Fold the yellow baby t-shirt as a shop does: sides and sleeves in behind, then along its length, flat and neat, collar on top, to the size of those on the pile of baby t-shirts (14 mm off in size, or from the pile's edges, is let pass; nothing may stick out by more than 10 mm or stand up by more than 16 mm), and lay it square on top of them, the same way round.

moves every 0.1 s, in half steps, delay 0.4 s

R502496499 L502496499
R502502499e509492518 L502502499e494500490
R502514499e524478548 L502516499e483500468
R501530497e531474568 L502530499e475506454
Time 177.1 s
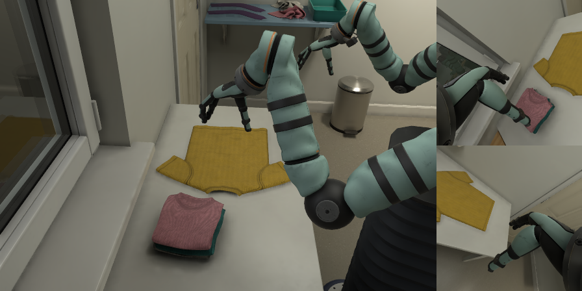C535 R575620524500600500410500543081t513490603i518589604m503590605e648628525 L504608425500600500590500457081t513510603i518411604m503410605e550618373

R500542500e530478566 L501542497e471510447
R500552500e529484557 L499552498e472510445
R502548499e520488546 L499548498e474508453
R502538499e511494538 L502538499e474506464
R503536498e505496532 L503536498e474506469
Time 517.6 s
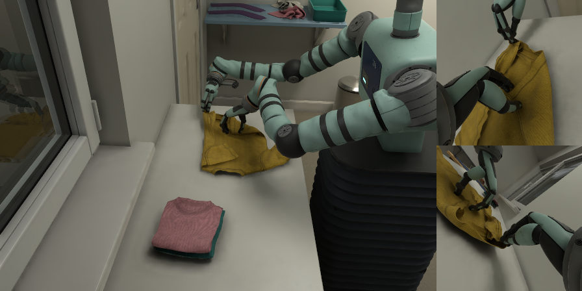C535 R489674555475582448480443420000t511540604i518537604m502540606e573647584 L514681530500600500599500487032t512483604i518439606m504439606e549639452

L508496497t501484495i499510497m500506498
L506496497t501488497i500508498m500506499
L506496497i500505499
L508496497t500496500i500504500m500504500
Lt500495499i500505499m500504500
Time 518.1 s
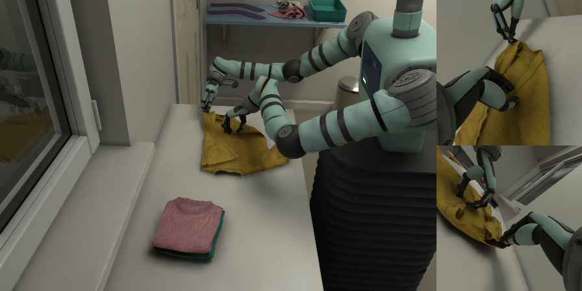C535 R489674555475582448480443420000t511540604i518537604m502540606e573647584 L515681530500600500599500487008t514467601i517450603m504445604e550639452

L506498499t500494498i500506498
L508498499t501493498i500507498m500504500
L508496497500500498500m500503499
L506496497499500496500t501493497i499508498m500503499
Lt501492497i499509497m500503499
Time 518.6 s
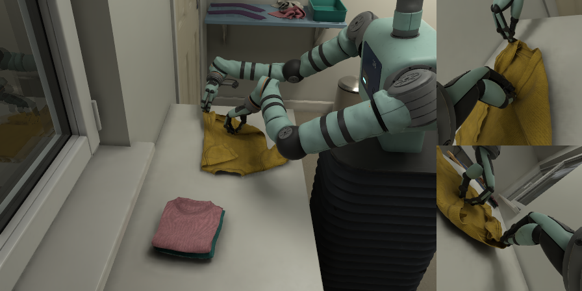C535 R489674555475582448480443420000t511540604i518537604m502540606e573647584 L516681530500600500599500487000t514463601i518453603m504451603e550640452

L502496498
Lt501491497m500503500
Lt501490496i500509497
hold
Lt501490496i499510496m500503499
Lt501489496i499510496
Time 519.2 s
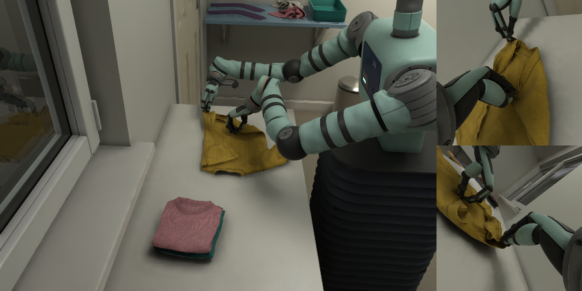C535 R489674555475582448480443420000t511540604i518537604m502540606e573647584 L517681530502600500599498487000t514462602i518454604m503454604e550640452

Lm500503499
hold
Lt501489495i499510496m500503499
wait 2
Li500511496m501503499
Lt502489495
hold
Lt501488494
Lm500503498
hold
Lt501488495
L502494500m500503499
L502488500
L504484501502500500500
L506482501t501488494i498511495
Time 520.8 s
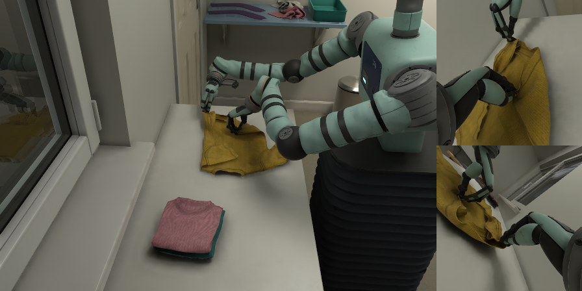C535 R489674555475582448480443420000t511540604i518537604m502540606e573647584 L517681530502600500599498487000t514462602i519456605m504457603e550640452

L507480503502500500500t501486494
L507478505e494490503
R500498500 L509478506504500501500
L511478506506498501500m500503499
L514478508506498501500
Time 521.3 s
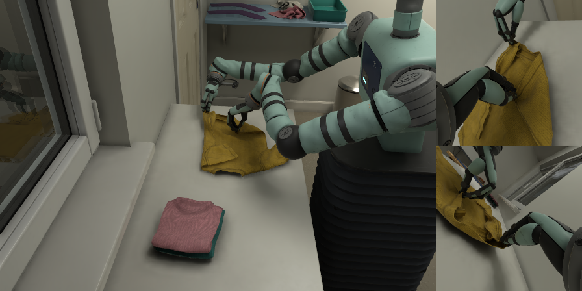C535 R489674555475582448480443420000t511540604i518537604m502540606e573647584 L518678531502600501599498487000t513463603i518456605m504458603e550640453

R502496498502502502500 L516478511504498501500
L518480511504498501500i499511495
L518484511506498501500
L519486513506498501500
R500496498 L519488513504498501500
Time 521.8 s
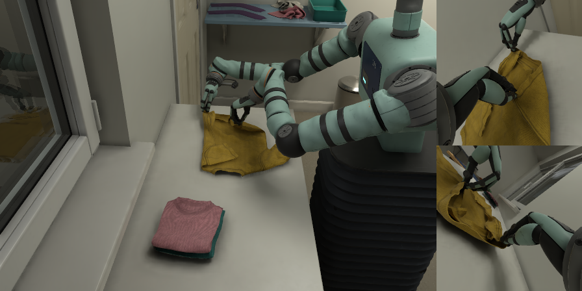C535 R489674555474582449479444420000t511540604i518537604m502540606e573647584 L521672534501600506599500488000t513462603i518456605m504458604e550639454

L518490511504498501500
R502498500 L516490511506498501500
L516490511504498501500
L516492509504498501500
R502496498 L514494508e499494506
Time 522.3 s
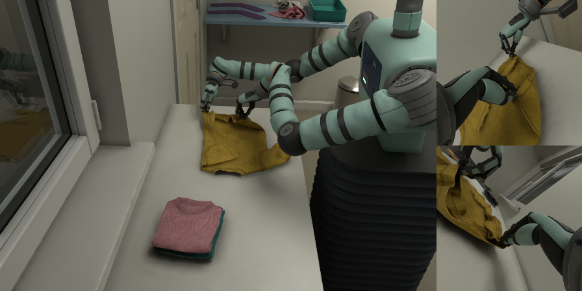C535 R489674555474582449479444420000t511540604i518537604m502540606e573647583 L525670538500599511600501490000t514462603i520457605m504459603e552640457

L513496506502498500500e493488505
L509496503502498500500e492490503
L504496501
hold
hold
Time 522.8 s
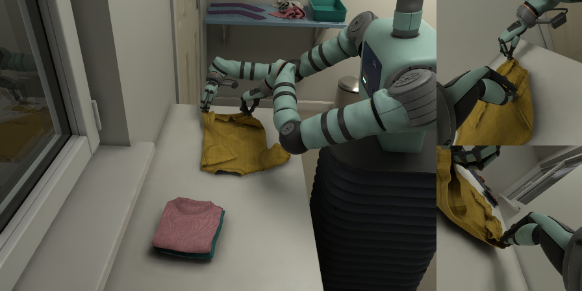C535 R489675555474582449479444420000t511540604i518537604m502540606e573647583 L528669541499599513600502492000t514462603i520457605m504459603e552639459

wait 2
R502496500 L506496501502500502500
R500496502 L509496505
R500496502 L511498506504498501500e501494506
R500496502 L514498508e497490507
R500496502 L516498511504498501500e495488509
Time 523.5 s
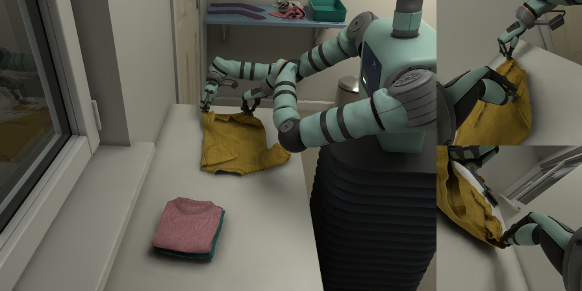C535 R489675556474582449479444420000t511540604i518537604m502540606e573647584 L529668541499599515600502492000t514462603i520457605m504459603e552639459

R498498502502500500500 L517500513506496501500e495490509
R499498504 L519502513506496501500e497490509
R499498504 L519502513507498503500e499492508
R498496502 L519502513509498503500e499492508
R498496502 L521502515508498501500e500492510
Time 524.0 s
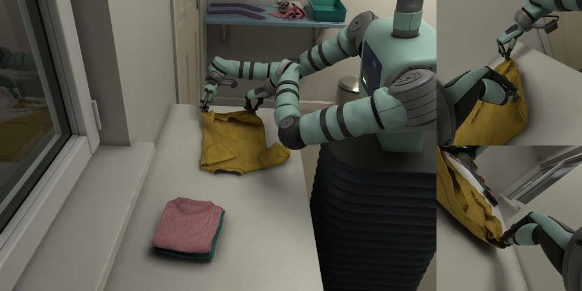C535 R488675557475582449479444420000t511540604i518537604m502540606e572646583 L532669545498598518600503495000t514462603i520457605m504459603e552637461

R499498504 L521504515506498501500e500492512
R499498504 L519506513507498503500e500492512
R498498502 L519506513509498503500e500492510
R500498502 L519506513509498503500e500492510
R500498502 L518506511507498503500e500492510
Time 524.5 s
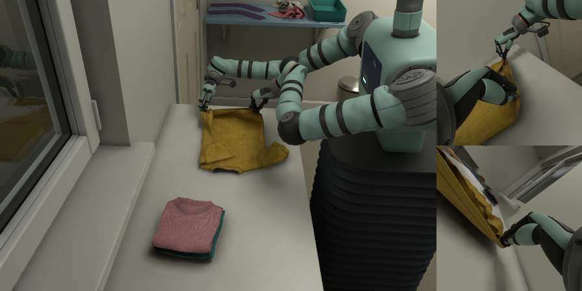C535 R487675558475582449479444420000t511540604i518537604m502540606e570644583 L537671549496597525600505497000t514462603i520457605m504459603e552635464

R500498502 L516506509506498501500e500490510
R500498500500500498500 L514508508506498501500e499490508
R500498500 L514508508506500501500e499490508
R500498500 L511504506504500501500e499490508
L509502503504500501500e497490507
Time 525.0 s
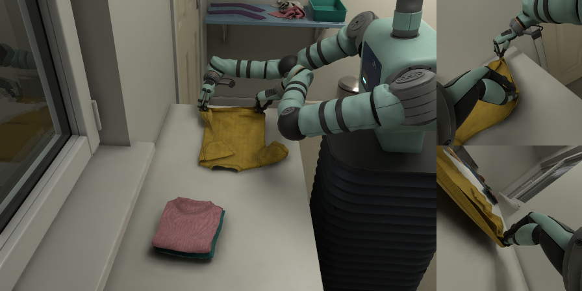C535 R486676560475582449479444420000t511540604i518537604m502540606e569643583 L541673553493595531600508500000t514462603i520456605m504459603e552633467

R502498498500498500500 Le497492505
L504498497
L504496497500500500500
hold
hold
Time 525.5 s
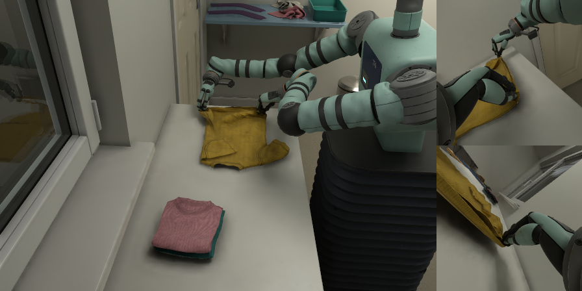C535 R485676560476582449479444420000t511540604i519537604m502540606e567641583 L543675555492594534600509500000t514462603i520456605m504459603e552631468

R504494499 L502500500e499494504
L502502500e495486507
R506494499 L502502500e495484507
R506494499498498500500 L502502498e495486505
R508492501498498498500 L502504498
R510492500498498498500 L502506500
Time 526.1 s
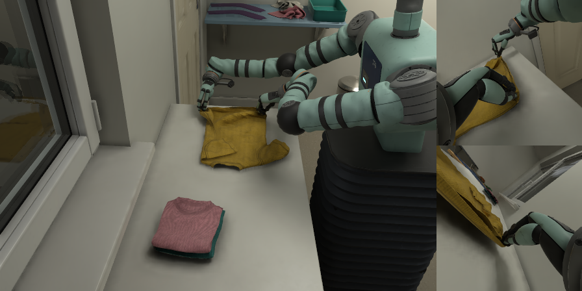C535 R485676560476582449479444420000t511540604i519537604m502540606e567641583 L543676556492594534600509501000t514462603i520456605m504459603e551630469

R510494500498498500500 L502504500
R513494502496498501500 L502504500
R514492502496498501500 L502506500
R514490502496496501500 L502506502
R518490501494496501500 L502506502
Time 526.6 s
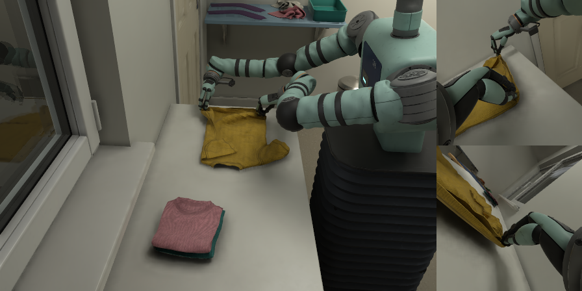C535 R487676561477581446481442421000t511540604i519537604m502540606e567641583 L543678556492594534600509501000t514462603i520456605m504459603e551629470

R521490502492496501500 L502506500
R523492502494494503500 L502504500
R523492502494494503500 L502500500
R525496502492494501500 L502498500
R524500500492494501500
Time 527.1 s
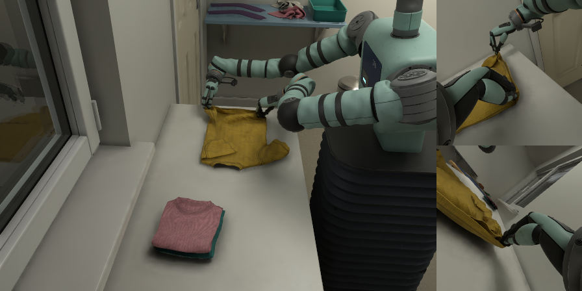C535 R491674562479578442483438423000t511540604i519537604m502540606e570643585 L543681557492594534600509501000t514462603i520456605m504459603e552630470

R524500500492496503500
R524502500492496503500
R522502498494496501500
R518504499496496501500
R516504499
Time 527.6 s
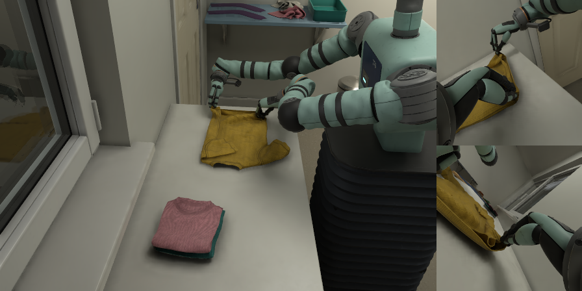C535 R498674563479573435489432427000t511540604i519537604m502540606e574646586 L543681557492594534600509500000t514462603i520456605m504459603e552630471

R516504499498498500500
R514504498498498500500
R512504498498498500500
R510504498
R510504498
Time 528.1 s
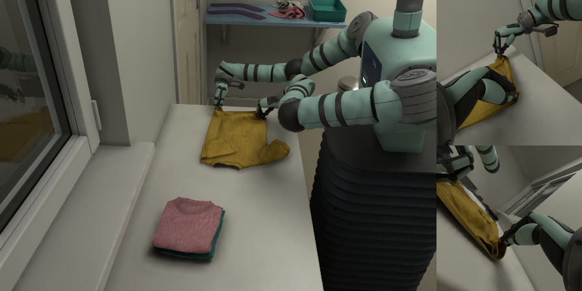C535 R502676563481571432491430429000t511540604i518537604m502540606e576648587 L543681557492594534600509500000t514462603i520456605m504459603e552630471

R508502499
R506500497
R506498497
hold
hold
